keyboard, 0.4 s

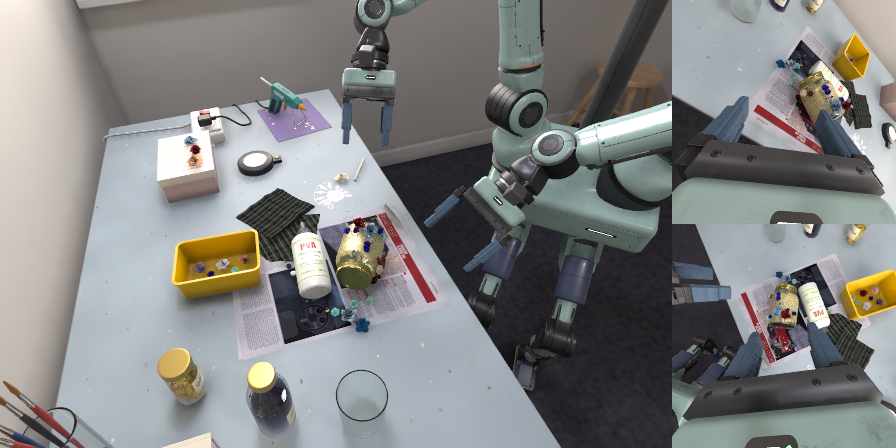R 37 432 679, -8 81 -58, -99 -12 -2, 63. L 182 549 510, -72 65 -25, -57 -34 75, 94. Camera 679, -3 69 72, 100 5 0

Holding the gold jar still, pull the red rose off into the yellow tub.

R> a4 f25 s24 i9 q9 j3 x19 L> a42 f18 w50 k1 q16 j2
